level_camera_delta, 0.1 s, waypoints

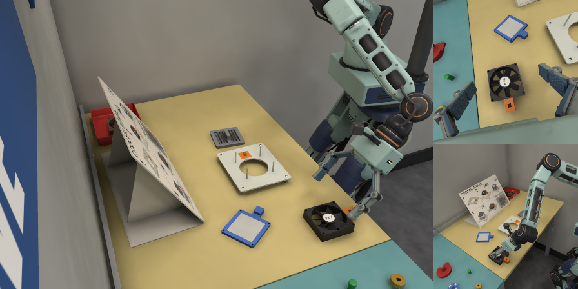R 272 660 708, -61 76 -22, -34 -1 94, 136. Base. Camera 741, -1 57 82, 100 2 0

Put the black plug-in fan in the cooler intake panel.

R507500491499499500500 B500500500
